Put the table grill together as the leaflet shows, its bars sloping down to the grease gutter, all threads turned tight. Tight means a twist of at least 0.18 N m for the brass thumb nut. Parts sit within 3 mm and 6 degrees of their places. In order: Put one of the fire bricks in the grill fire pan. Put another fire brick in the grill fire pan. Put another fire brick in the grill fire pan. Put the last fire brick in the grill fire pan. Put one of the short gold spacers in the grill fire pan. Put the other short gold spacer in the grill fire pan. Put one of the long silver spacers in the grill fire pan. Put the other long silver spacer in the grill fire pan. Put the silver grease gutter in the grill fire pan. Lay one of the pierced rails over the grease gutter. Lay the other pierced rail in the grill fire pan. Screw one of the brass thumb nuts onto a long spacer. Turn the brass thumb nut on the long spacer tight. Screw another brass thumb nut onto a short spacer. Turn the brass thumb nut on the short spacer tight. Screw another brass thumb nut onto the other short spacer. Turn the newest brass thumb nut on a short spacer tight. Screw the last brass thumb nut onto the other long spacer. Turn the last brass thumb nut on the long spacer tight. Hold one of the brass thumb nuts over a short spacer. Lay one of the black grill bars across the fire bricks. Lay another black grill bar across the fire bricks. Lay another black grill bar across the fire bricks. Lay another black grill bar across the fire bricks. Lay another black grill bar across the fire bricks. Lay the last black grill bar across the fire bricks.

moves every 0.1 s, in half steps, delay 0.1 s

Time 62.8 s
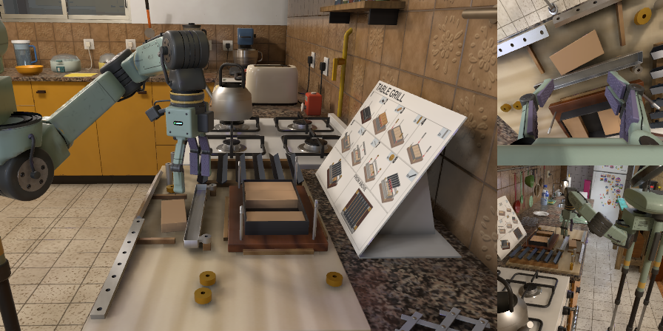C520 R471575441500600500518500598096e421532517

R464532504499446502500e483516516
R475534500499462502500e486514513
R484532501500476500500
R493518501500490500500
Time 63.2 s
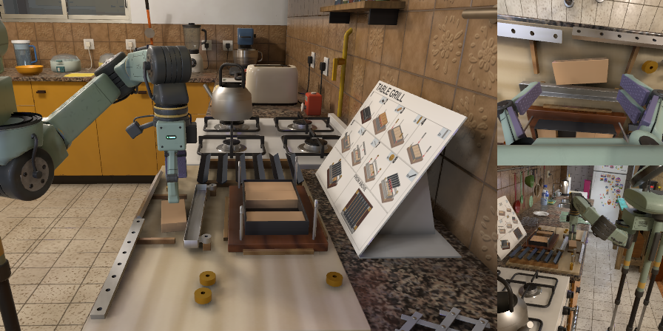C520 R464582442500600500483500599120e418534519

hold
hold
hold
hold
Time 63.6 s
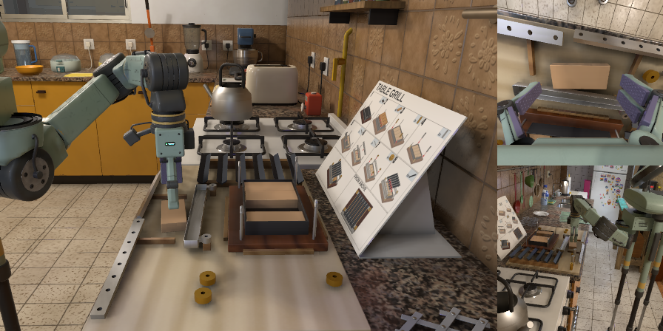C520 R464583442500600500481500598120e418535520

R500522500501500498500
R498542499502502496500
R498548499
R500538500501500498479
R501522498
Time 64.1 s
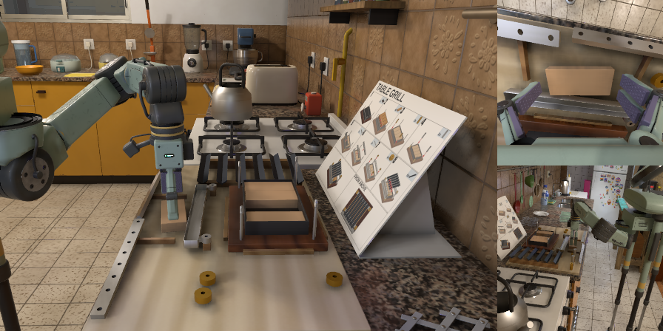C520 R463591442502600501482500598120e418538521

R500510500
hold
R500500500
hold
